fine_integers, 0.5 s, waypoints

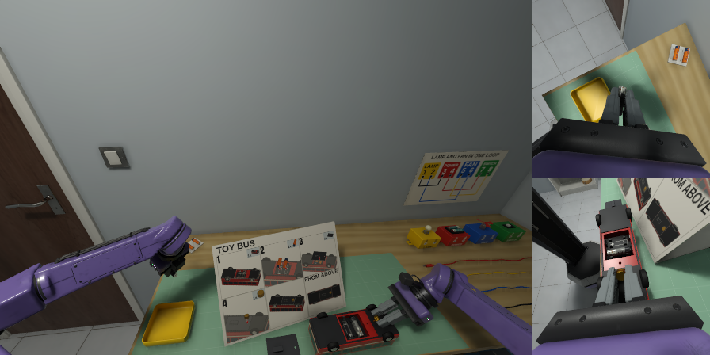R 552 -130 86, -41 62 -66, 83 55 0, 16. L 361 497 170, 4 40 -92, 99 -10 0, 13. Base. Camera 131 41 720, 79 38 -47, 43 -90 0
55218,-13013,8633,-11092,-20699,-5025,1632,36149,49704,16982,-21025,-18999,-4338,1287,0,0,0

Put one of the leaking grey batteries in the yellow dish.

55211,-13035,8024,-11127,-20752,-5002,12,28204,46503,7447,-19615,-19948,-4331,0,4,1,-1
